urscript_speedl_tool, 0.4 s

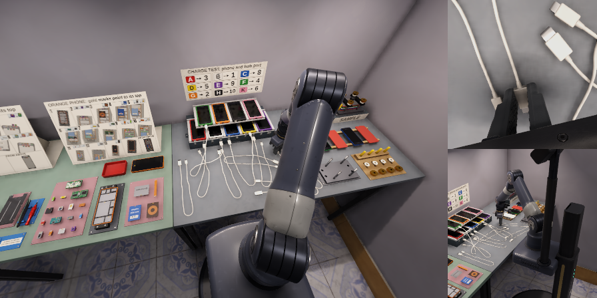R 275 723 550, 0 100 -1, -82 0 -57, 15. Base. Head -11 52. Camera 735, 0 79 61, 100 0 0

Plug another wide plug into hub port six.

speedl(in_tool([-0.013, 0.015, -0.040, 0.00, 0.00, 0.01]), a=5)
rq_move(254)
set_base([0.000, 0.000, 0.000])
set_head([0.00, 0.00])
